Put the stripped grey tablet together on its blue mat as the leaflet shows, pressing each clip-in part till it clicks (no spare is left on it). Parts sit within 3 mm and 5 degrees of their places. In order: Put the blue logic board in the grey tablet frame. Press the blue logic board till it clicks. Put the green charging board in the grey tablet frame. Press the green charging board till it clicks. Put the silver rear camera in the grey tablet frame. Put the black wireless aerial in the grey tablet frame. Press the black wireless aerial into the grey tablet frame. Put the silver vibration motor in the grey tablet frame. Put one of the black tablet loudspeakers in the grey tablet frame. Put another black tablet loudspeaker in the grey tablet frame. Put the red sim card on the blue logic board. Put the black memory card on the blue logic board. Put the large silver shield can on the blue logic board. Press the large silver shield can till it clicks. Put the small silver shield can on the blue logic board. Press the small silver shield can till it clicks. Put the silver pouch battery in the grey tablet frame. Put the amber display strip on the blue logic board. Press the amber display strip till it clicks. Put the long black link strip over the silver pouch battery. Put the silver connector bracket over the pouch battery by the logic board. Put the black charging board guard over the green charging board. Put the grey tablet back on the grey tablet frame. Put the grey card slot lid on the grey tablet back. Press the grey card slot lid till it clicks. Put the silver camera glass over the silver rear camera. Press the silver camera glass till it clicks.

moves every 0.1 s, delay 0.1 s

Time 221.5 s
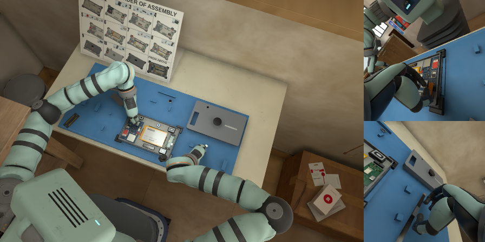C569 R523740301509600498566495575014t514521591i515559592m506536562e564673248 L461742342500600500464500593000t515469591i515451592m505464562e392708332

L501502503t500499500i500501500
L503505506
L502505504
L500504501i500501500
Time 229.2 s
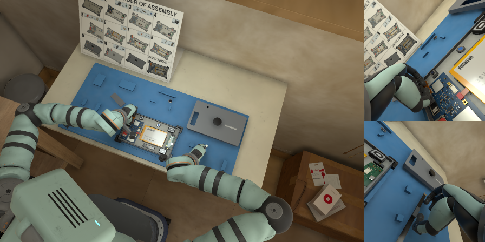C569 R523741302509600498566495575014t514521591i515559592m506536562e564673248 L460744342500600500465500406000t515469589i516451589m506464559e377711330

L499491498t499505502
hold
L500498499
hold
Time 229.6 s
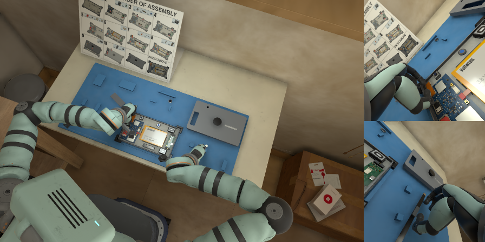C569 R523740301509600498566495575014t514521591i515559592m506536562e564673248 L460742342500600500465500406005t514473590i515448591m506464562e378709331

L499498499500501500500t500496500i500503500
R499502500498500499500 L496492499500503500500t500497499i500501499
R499505501497501499500 L490488499500508500500t501495498i501503498m500500499
R499509501497501499500 L478491499500519500500t500501500i500501500m499500500
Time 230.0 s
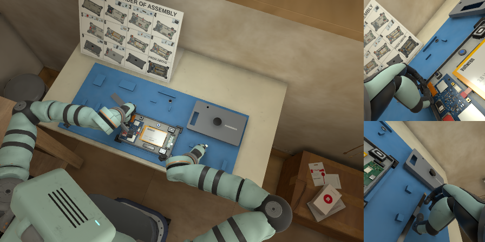C569 R523742302510599496566497575014t514521591i515559592m506536562e563674250 L458739342500600500459500409001t514470590i515449591m506464562e375708330

R498511501498500499500 L465496498500530500500t500499500i500503500m500500499
R498508500 L457498497500537500500t501496498i501505498m500500498
R498505499 L455499497500540500500t500500501i500501501m500500501
R500504499t500499501i499500500 L455499498499540500500t500499500i500501500m500500501e447495469
